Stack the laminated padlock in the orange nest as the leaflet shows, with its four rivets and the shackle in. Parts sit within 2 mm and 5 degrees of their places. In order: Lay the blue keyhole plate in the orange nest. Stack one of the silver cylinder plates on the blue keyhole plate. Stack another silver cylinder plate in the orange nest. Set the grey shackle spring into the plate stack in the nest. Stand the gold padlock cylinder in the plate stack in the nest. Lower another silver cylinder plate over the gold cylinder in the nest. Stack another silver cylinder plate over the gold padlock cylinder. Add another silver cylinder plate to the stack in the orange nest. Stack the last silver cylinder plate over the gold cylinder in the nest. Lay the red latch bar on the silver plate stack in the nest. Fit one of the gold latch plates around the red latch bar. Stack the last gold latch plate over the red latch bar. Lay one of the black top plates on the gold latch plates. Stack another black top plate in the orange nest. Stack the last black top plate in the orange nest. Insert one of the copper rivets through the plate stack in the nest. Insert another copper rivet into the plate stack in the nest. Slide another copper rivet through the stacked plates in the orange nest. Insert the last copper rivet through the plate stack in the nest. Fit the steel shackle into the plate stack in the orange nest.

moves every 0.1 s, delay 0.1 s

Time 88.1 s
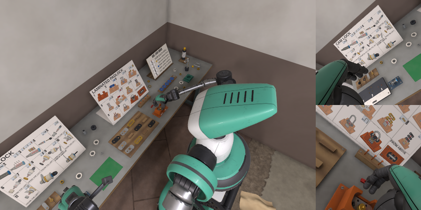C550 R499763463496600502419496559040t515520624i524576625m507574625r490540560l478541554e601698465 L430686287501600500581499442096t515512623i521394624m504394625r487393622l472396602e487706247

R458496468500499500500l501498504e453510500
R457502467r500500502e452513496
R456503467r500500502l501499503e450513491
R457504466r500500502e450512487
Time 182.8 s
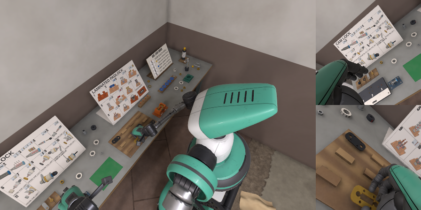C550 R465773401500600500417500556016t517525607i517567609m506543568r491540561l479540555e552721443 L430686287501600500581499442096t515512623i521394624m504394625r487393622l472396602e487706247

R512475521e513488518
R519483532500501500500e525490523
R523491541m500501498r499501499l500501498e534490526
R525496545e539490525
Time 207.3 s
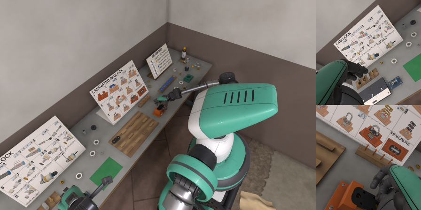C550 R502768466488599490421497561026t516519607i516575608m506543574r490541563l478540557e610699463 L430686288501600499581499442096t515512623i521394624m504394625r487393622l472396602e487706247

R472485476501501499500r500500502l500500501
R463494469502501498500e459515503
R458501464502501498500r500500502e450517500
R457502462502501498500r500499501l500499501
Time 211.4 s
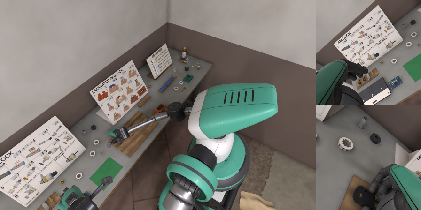C550 R427778402500600500425500566016t517524606i517566608m506543573r490540565l479539559e525711410 L430686287501600500581499442096t515512623i521394624m504394625r487393622l472396602e487706247

hold
Rt500504499i501495498m500500497r500500497
R500497500m500500497r500500497l501500498
R500492500m500500497l501501498
R501486501m500500497r500500497l500501498
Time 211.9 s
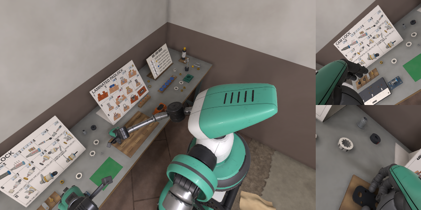C550 R427777401500600500425500566015t517525607i518566608m506543569r491540561l479540556e525711411 L430686287501600500581499442096t515512623i521394624m504394625r487393622l472396602e487706247

R503482502m500500497r500500497l500500498
R507476507
R514473512500499500500m500500497r499501498l500501498
R524479522
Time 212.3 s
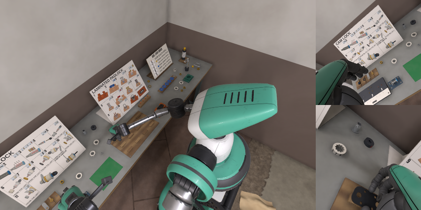C550 R430768404500600501425500566015t517525607i518566608m507543566r490540559l479540553e528709420 L430686287501600500581499442096t515512623i521394624m504394625r487393622l472396602e487706247

R533487529500498500500e526499550
R538494534m500501499r500502499l500500499e532500550
R540498535500498500500e536501546
R541501535e539502541
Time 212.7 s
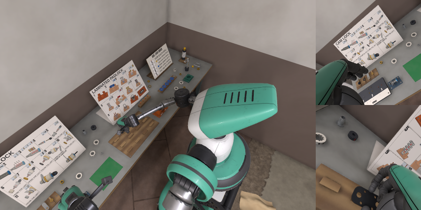C550 R445764417499600501423499564016t517525607i518566608m507544564r490542557l478541552e541709440 L430686288501600500581499442096t515512623i521394624m504394625r487393622l472396602e487706247

R541500535e541500537
R541499535499498499500e542498533
R541500535e544496530
R540500535500498500500e544494526
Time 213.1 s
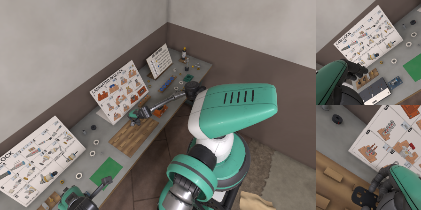C550 R462764432499600500422499562016t517525607i518566608m507544564r490542557l478541552e559708454 L430686287501600500581499442096t515512623i521394624m504394625r487393622l472396602e487706247

R540500534e545493523
R540499534500498500500e546491519
R540500535
R540499535500498499500
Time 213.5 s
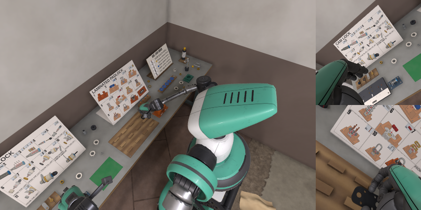C550 R479764446498600501420498560016t517525607i518566608m507544564r490542557l478541552e579705463 L430686287501600500581499442096t515512623i521394624m504394625r487393622l472396602e487706247

R540500534
R539499533500499500500
R537500532500499500500
R532503527500498500500
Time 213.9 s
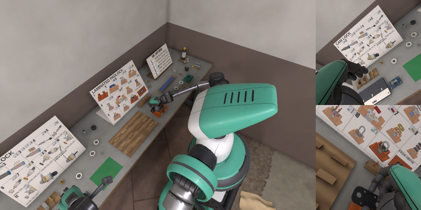C550 R496764460498600501419498559016t517525607i518566608m507544564r490542557l478541552e599700465 L430686287501600500581499442096t515512623i521394624m504394625r487393622l472396602e487706247

R525507522
R515511513
R507512506
R502508502
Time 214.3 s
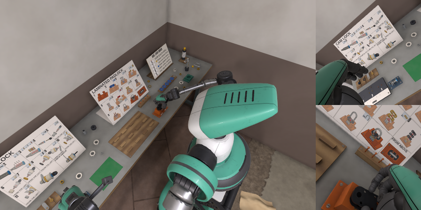C550 R503768466498600501418498558016t517525607i518566608m507544564r490542557l478541552e606698464 L430686287501600500581499442096t515512623i521394624m504394625r487393622l472396602e487706247

R501503501
hold
hold
R500500500498500501500
R500500500495500503500
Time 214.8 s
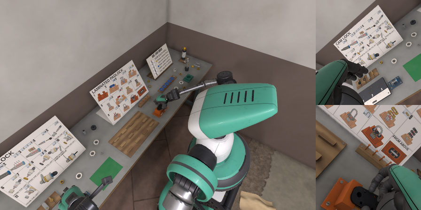C550 R503769466498600501418498558016t517525607i518566608m507544564r490542557l478541552e606699464 L430686287501600500581499442096t515512623i521394624m504394625r487393622l472396602e487706247

R501500501493500505500
R501501502492500506500
R501501502493500505500t501504498
R500500501495500504500
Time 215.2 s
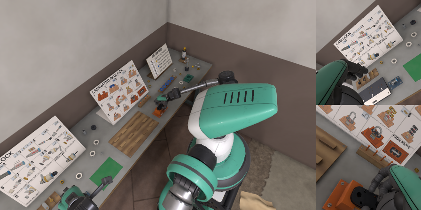C550 R503769467491599491419498558016t517525607i518566608m507544564r490542557l478541552e610698463 L430686287501600500581499442096t515512623i521394624m504394625r487393622l472396602e487706247

R500500500
R500500500499500501500
hold
hold
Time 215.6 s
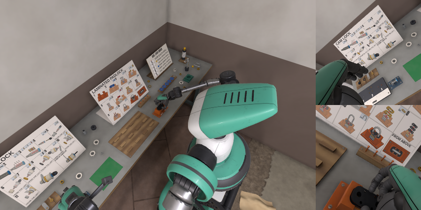C550 R503769467488598487419498558016t518525607i518566608m507544564r490542557l478541552e610697463 L430686287501600500581499442096t515512623i521394624m504394625r487393622l472396602e487706247

R500501499
R500502499501498499500
R500503499e499498501
R500502500e498497501
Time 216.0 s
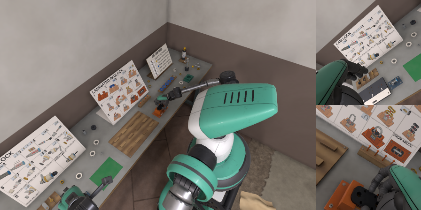C550 R503770466489599488418498557016t518525607i518566608m507544564r490542557l478541552e610697463 L430686287501600500581499442096t515512623i521394624m504394625r487393622l472396602e487706247

hold
R500501500
hold
hold
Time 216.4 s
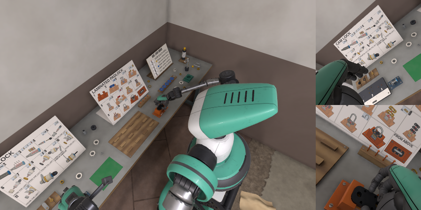C550 R503771466489599488418498557016t518525607i517567608m507544564r490542557l478541552e610697463 L430686287501600500581499442096t515512623i521394624m504394625r487393622l472396602e487706247

R500499500
R500497500
R500496500
R500496500
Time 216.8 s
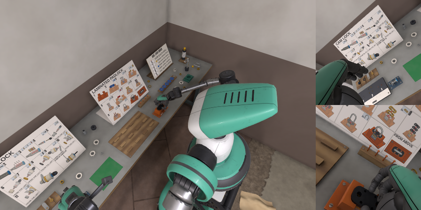C550 R503770466489599488418498557016t518525607i517567608m507544564r490542557l478541552e610697463 L430686288501600500581499442096t515512623i521394624m504394625r487393622l472396602e487706247

hold
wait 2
R501500500
R501502500499499501500
R500503500
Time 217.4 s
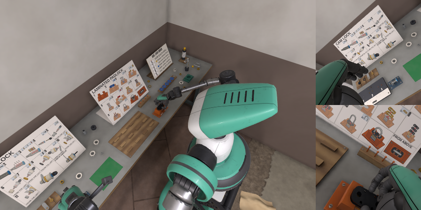C550 R503769466489599488418498556016t518525607i517567608m507544564r490542557l478541552e610697463 L430686287501600500581499442096t515512623i521394624m504394625r487393622l472396602e487706247

R500503500500499500500
hold
R501501500
hold
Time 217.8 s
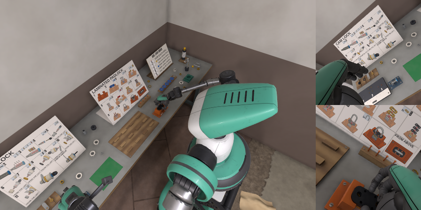C550 R503770466489599487417498555016t518525607i517567608m507544564r490542557l478541552e610697463 L430686287501600500581499442096t515512623i521394624m504394625r487393622l472396602e487706247

hold
R500500500
hold
Rt499503498i500496499
Rt500501500i500499500
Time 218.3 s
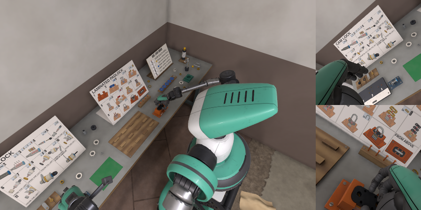C550 R503771466489599487417498555016t518525607i517567608m507544564r490542557l478541552e610697463 L430686287501600500581499442096t515512623i521394624m504394625r487393622l472396602e487706247

Rt500499500i500501500
Rt500498500
Rt500497500i500502499
Rt500496500i500505500m500500501r500500501l500500501
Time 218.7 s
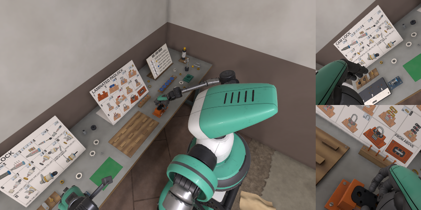C550 R503771466489599487417498555017t518524607i517567608m507544564r490542557l478541552e610697463 L430686287501600500581499442096t515512623i521394624m504394625r487393622l472396602e487706247

Rt499495500i499507500m500499505r500499504l500499504
Ri499506500m500499507
Rm500499507r500500504l500499502
Rt499500500m500500505r500501503l500500502
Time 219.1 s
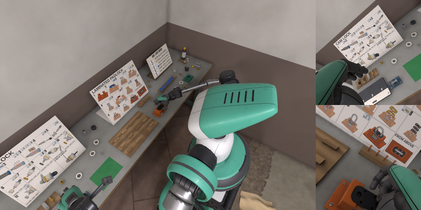C550 R503771466489599487417498555025t517519607i516574608m507543570r490541561l478540555e610697463 L430686287501600500581499442096t515512623i521394624m504394625r487393622l472396602e487706247

R500498500r500500502
R500491500m500500502r500500502l501500502
R500483500m500500501l501500502
R500478500r500500502
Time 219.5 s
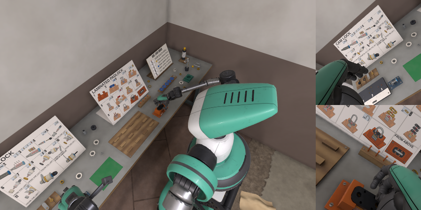C550 R503768466489599487417498555026t516519607i516575608m506543574r490542564l478540557e611696463 L430686288501600499581499442096t515512623i521394624m504394625r487393622l472396602e487706247

R500478500r500499501
R500486500l500499501
R500494500r500499501
hold
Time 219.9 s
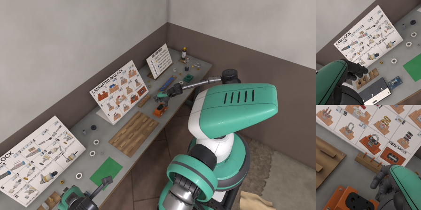C550 R503761466489599487417498555026t516519607i516575608m506543574r490541565l479539559e612694463 L430686287501600500581499442096t515512623i521394624m504394625r487393622l472396602e487706247

hold
R500500500
Rt500498503i499503505
Rt502491512i498512514
Rt501480517i498523516
Rt497473512i500525509
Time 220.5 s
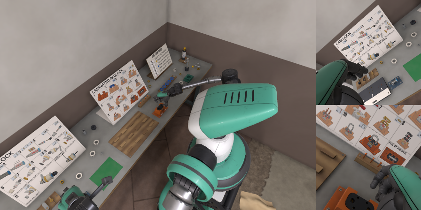C550 R503761466489599487417498555035t517514615i514584619m506543574r490541566l478539559e612694463 L430686287501600500581499442096t515512623i521394624m504394625r487393622l472396602e487706247

Rt498478504
Rt499489499
Rt500496499i501502500
hold
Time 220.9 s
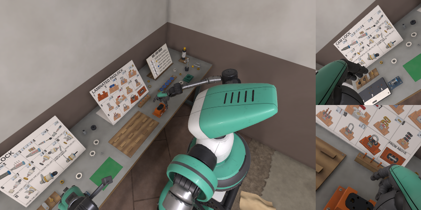C550 R503761466489599487417498555070t516489623i515605624m506543574r490541566l478539559e612694463 L430686287501600500581499442096t515512623i521394624m504394625r487393622l472396602e487706247

hold
R492499502t500504501i500499500
R484498505502501499500t500512502i500494502
R475496508503501498500t500516501i500489501
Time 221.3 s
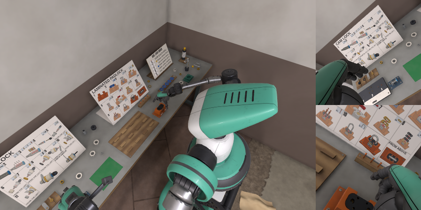C550 R501761467489599488417498555069t515490623i515605624m506543574r490541566l478539559e609695464 L430686287501600500581499442096t515512623i521394624m504394625r487393622l472396602e487706247

R467496510504501498500t500514500i500484501
R459495512504501498500t500510500
R454494514505501497500t500511500i500489500e452505502
R453494515506501497500t500514500i500488500e450502499
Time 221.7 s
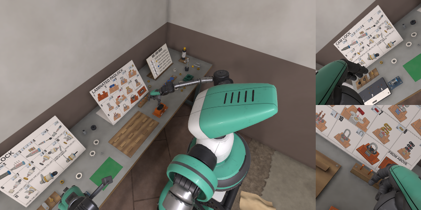C550 R486759472492599493418498556044t515507624i515589625m506543574r490541566l478539559e592698465 L430686287501600499581499442096t515512623i521394624m504394625r487393622l472396602e487706247

R455496514506501497500t500514500i500487500
R463503511505501498500t500510500i500488500
R473511508504501499500t500508500i500488500
R485516505503501499500t500508500i500488500
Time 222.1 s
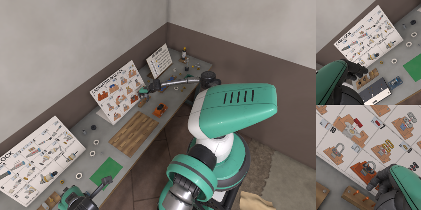C550 R469759478497600500418497557022t515522625i515573625m506543574r490541566l478539559e575700463 L430686287501600499581499442096t515512623i521394624m504394625r487393622l472396602e487706247

R494515503i500492500
R499509501t500504499i500495499
R500503500t500501500i500498500
hold
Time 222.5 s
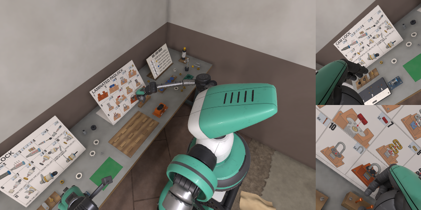C550 R466764479498600502418497558009t515529624i516563625m507543574r490541566l478539559e572702462 L430686288501600499581499442096t515512623i521394624m504394625r487393622l472396602e487706247

Rt500504499i500495499m500500499r500500499
Rt500502500i500499500m500500501r500499500
Rt500503499i500497499m499500500
Rt500506498i501494498m500500498r500500499l501500498
Rt500499500i499500500m500501500r500500501l501500500
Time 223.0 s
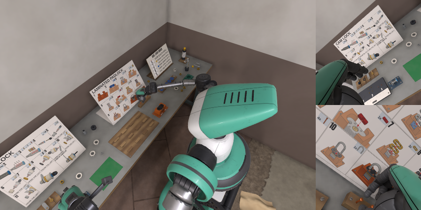C550 R466764479497600502418497558005t515532624i516560625m506543574r490540566l478539559e572702462 L430686287501600500581499442096t515512623i521394624m504394625r487393622l472396602e487706247

Rt500503499i500497499m500500499r500500499
Rt501507498i501494498m500500497r500500497l500501498
Rt501510497i502490497r500500497l500500497
Rt501506498i501494498m500500497r500500497l501500497
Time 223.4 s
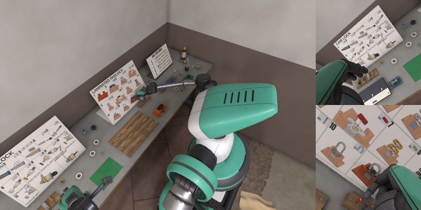C550 R466764479497600502418497558000t516537622i517554623m506543571r490540564l479539558e572702462 L430686287501600500581499442096t515512623i521394624m504394625r487393622l472396602e487706247

R499502501t499493503i498509503m500500504r500500503l500500503
R497505502t499495502i498507502m500500502l500500503
R496508501t499493502i499508502m500500502
R497510501i499504501m500500502l500500501
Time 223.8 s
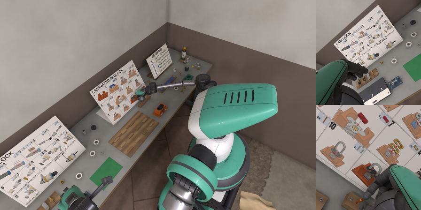C550 R465766479497600502418497558001t515535623i516558624m506543573r490540566l479539559e571703461 L430686287501600500581499442096t515512623i521394624m504394625r487393622l472396602e487706247

R499509501t500498501
R500507500
hold
hold
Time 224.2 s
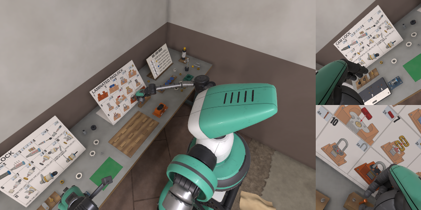C550 R465769479497600502418497558006t515532624i515562625m506543574r490540566l479539560e570704461 L430686287501600500581499442096t515512623i521394624m504394625r487393622l472396602e487706247

hold
Rt500506500i501495500
hold
Ri501495500
Rt500504499i500496499m500500499r500500499l500500499
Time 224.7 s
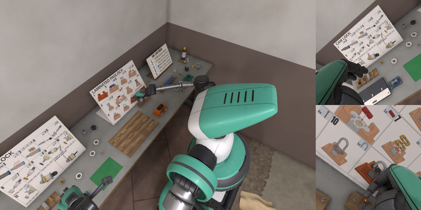C550 R465769479497600502418497558000t515537625i516558626m506543574r490540566l479539560e570704461 L430686287501600500581499442096t515512623i521394624m504394625r487393622l472396602e487706247

Rt500501500i500499500m500501500r499500500l501500500
hold
Rt500502499i500497499m500500499
Rt500503499m500500497r500501498l500500498
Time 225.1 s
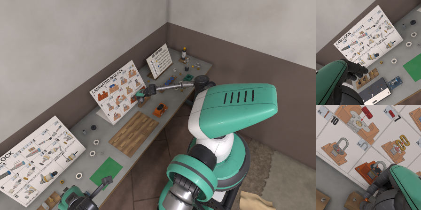C550 R465769479497600502418497558000t515538625i516556626m506544574r490540566l479539559e570704461 L430686287501600500581499442096t515512623i521394624m504394625r487393622l472396602e487706247

Rt500504499r500500497
Rt500503499m500500497l500500498
Rr500501498l500501498
R500498500m500500498r500501498
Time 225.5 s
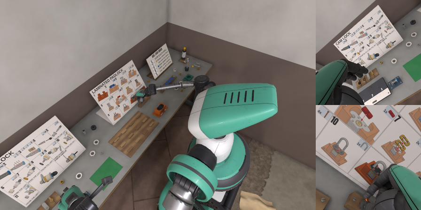C550 R465769479497600502418497558000t515539624i516555625m507544571r490540563l479539557e570704461 L430686287501600500581499442096t515512623i521394624m504394625r487393622l472396602e487706247

R500494500
R500489500
R500486500
R500483499
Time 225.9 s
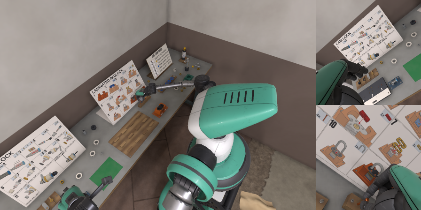C550 R465765480497600502418497558000t515539624i516555625m507544569r490541562l478540556e571703461 L430686287501600500581499442096t515512623i521394624m504394625r487393622l472396602e487706247

R500481499e502490503
R502480499
R507479498
R516481494
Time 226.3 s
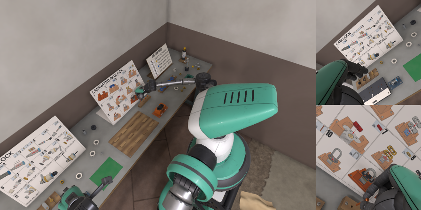C550 R466757479497600502418497558000t515539624i516555625m507544569r490541562l478540556e573699463 L430686287501600500581499442096t515512623i521394624m504394625r487393622l472396602e487706247

R527485489
R537492485
R543497483
R543500482e540493504
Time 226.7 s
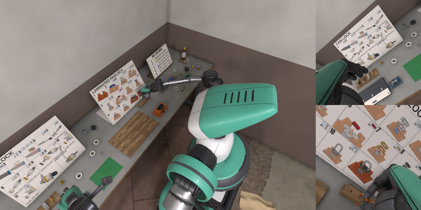C550 R480753473497600502418496558000t515539624i516555625m507544569r490541562l478540556e587697465 L430686287501600500581499442096t515512623i521394624m504394625r487393622l472396602e487706247

R542501483e538492502
R537502485e534493500
R531505487
R522507490
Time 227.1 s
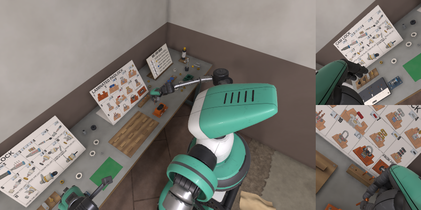C550 R496754467497600502418496558000t515539624i516555625m507544569r490541562l478540556e601695465 L430686287501600500581499442096t515512623i521394624m504394625r487393622l472396602e487706247

R514509494
R507508498
R502504499
hold
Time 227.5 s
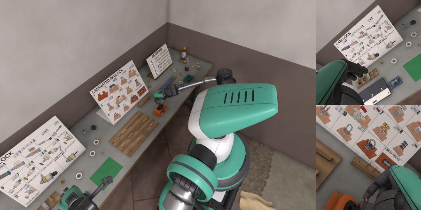C550 R499757465497600502418497558000t515539624i516555625m507544569r490541562l478540556e604695465 L430686287501600500581499442096t515512623i521394624m504394625r487393622l472396602e487706247

R500500500
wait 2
R500501500501500501500
R501502499503500502500
R502503499504500503500
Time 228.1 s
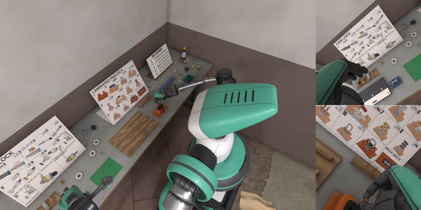C550 R499757465497600503418496558000t515539624i516555625m507544569r490541562l478540556e605695465 L430686287501600500581499442096t515512623i521394624m504394625r487393622l472396602e487706247

R502502499503500503500
R501502500
R500502501
R499503501
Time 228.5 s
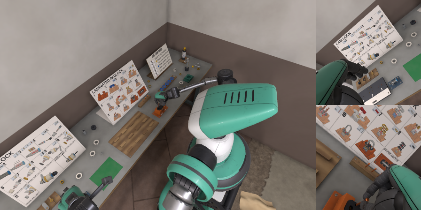C550 R500758465494600506419491558000t515539624i516555625m507544569r490541562l478540556e606695465 L430686287501600500581499442096t515512623i521394624m504394625r487393622l472396602e487706247

R499503501
R500503500
R501502500
hold
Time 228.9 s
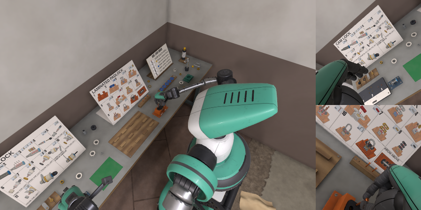C550 R500760465494600506419491557000t515539624i516555625m507544569r490541562l478540556e605696465 L430686287501600500581499442096t515512623i521394624m504394625r487393622l472396602e487706247

R500500500
hold
hold
R500503500t501504499i501496499
R500505500t502508497i502491497m500500498r500501498l501500499
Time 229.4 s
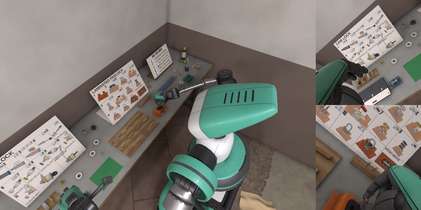C550 R499760465494600506419491557000t515539624i516555625m507544569r490541562l478540556e605696465 L430686287501600500581499442096t515512623i521394624m504394625r487393622l472396602e487706247

R500507500t502510497i502490497m500500497r500500497l501501498
R500507500i501491497m500500497r500501497
R501508500t501509497m500500497r500501497l500500498
R501507500t501506498i501494498r500500498l500500499
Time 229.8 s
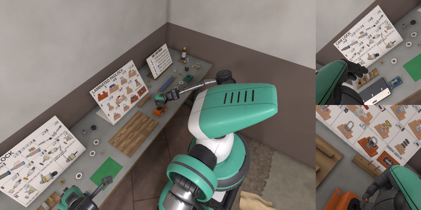C550 R500763465494600506419491558000t516540624i516554625m507544566r490542559l479541554e605697464 L430686287501600500581499442096t515512623i521394624m504394625r487393622l472396602e487706247

R500504500t500502499i501498499m500500501r500499500
Rt500499500i501500500r500499502l500500501
Rt500499500i500501500
Rt500498500i500502500
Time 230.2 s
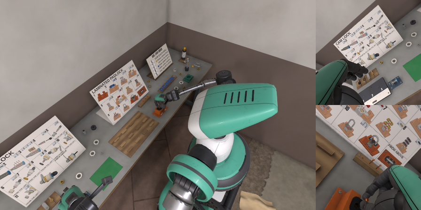C550 R500765465494600506419491558000t515538624i517555625m507544567r490541560l478541554e605698464 L430686287501600500581499442096t515512623i521394624m504394625r487393622l472396602e487706247

Rt500498500i499503500
Rt500497500i499503500
Ri499503500m500500502r500500502l501500501
Rt500498500i499503500r500500503l500500502
